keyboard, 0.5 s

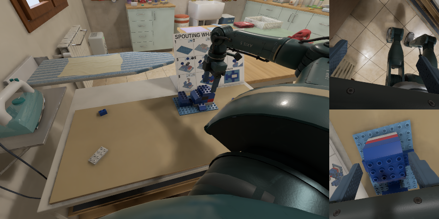R 204 370 571, 0 100 1, 21 1 -98, 74. L -391 182 -91, 0 100 0, 71 0 71, 110. Base. Head -45 43. Camera 1308, 0 68 74, 100 0 0

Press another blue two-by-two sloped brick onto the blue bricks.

R> a108 r12 s18 e14 x26
